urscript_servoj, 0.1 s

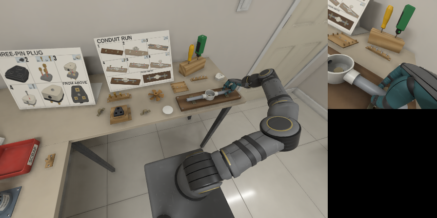R joints -89 -67 -111 64 -20 64 -37, 435 -359 36, 1 38 -92, 100 -1 0, 7, tips 13 25 104, 13 51 105, 6 37 53. Torso joints 463. Base. Head -16 53. Camera 11 137 577, 58 -16 -80, -27 -96 0
servoj([-1.5453, -1.1650, -1.9375, 1.1219, -0.3411, 1.1251, -0.6475])
rq_move(232)
set_thumb([0.013, 0.025, 0.104])
set_index([0.013, 0.051, 0.105])
set_middle([0.006, 0.037, 0.053])
set_torso([0.463])
set_base([0.000, 0.000, 0.0000])
set_head([-0.2718, 0.9234])

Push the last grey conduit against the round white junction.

servoj([-1.5171, -1.1456, -1.9287, 1.1901, -0.3376, 1.0915, -0.6321])
rq_move(255)
set_thumb([0.014, 0.038, 0.100])
set_index([0.015, 0.037, 0.100])
set_head([-0.2744, 0.9225])
